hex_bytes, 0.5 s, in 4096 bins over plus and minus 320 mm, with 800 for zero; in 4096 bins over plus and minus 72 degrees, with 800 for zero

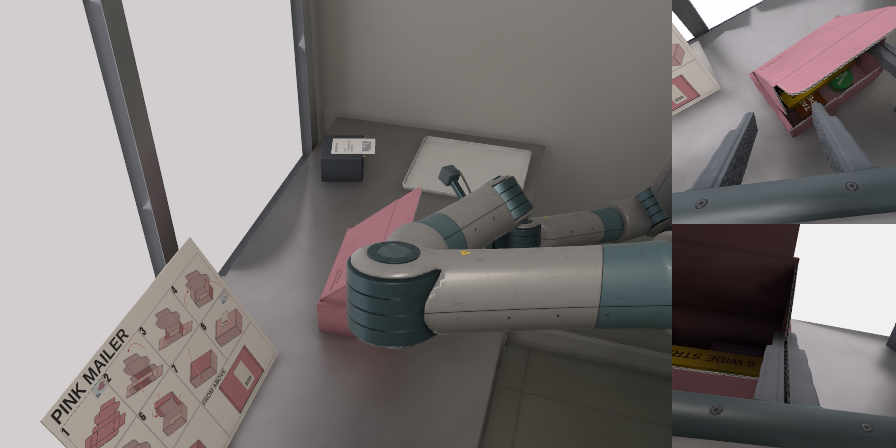R 102 954 1196, -96 10 25, 25 -1 97, 2. L 100 822 944, -48 78 41, 68 3 73, 64. Base. Camera 1051, -2 61 79, 100 4 0

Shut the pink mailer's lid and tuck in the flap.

7FF802801800800800FFF9D88949186F4611B2E4C4800800800
